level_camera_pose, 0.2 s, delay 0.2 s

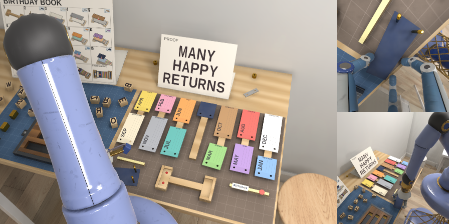R -251 881 453, 0 100 0, -12 0 -99, 61, tips 0 -55 147, 26 14 146, -27 16 146. Base. Camera 896, -6 78 62, 100 7 0
R437720363500600500488500401061t500500500i500500500m500500500 B500500500

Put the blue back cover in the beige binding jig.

R437719364500600500486500401063i502501501m500501500
